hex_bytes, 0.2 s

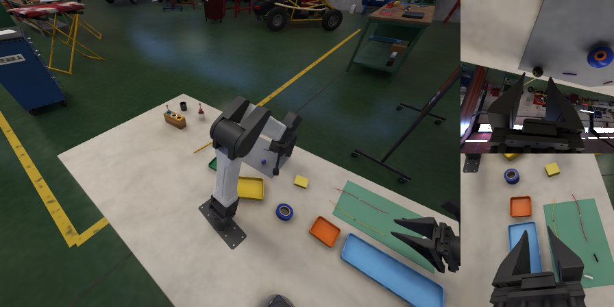R 458 502 207, -50 71 50, 62 -11 78, 38. L 232 609 595, 32 75 58, -88 1 47, 44. Camera 647, 0 72 70, 100 0 0

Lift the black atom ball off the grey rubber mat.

8008008008008008007E47DC80A885800800800697
